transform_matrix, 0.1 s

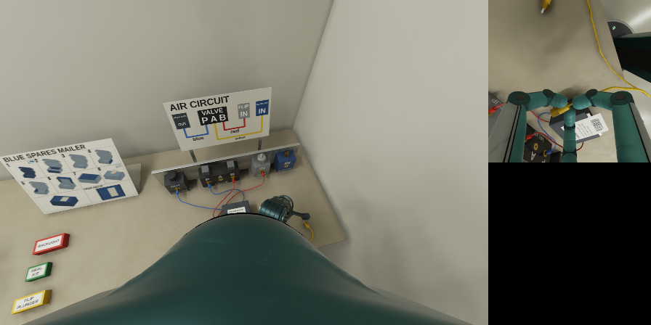R 311 -120 920, 2 6 -100, -68 73 3, 11, tips 0 -14 137, 12 7 133, -12 7 137. Base. Camera 99 -1 1673, 53 0 -85, -1 -100 0
matrix: -0.732 -0.681 0.020 0.311 -0.679 0.732 0.056 -0.120 -0.053 0.028 -0.998 0.920; gripper: 0.011; thumb: 0.000 -0.014 0.137; index: 0.012 0.007 0.133; middle: -0.012 0.007 0.137
base: 0.000 0.000 0.000

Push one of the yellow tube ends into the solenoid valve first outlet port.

matrix: -0.706 -0.700 0.105 0.350 -0.698 0.713 0.062 -0.113 -0.118 -0.030 -0.993 0.919; gripper: 0.001; thumb: 0.000 -0.008 0.133; index: 0.011 0.007 0.133; middle: -0.004 0.002 0.132
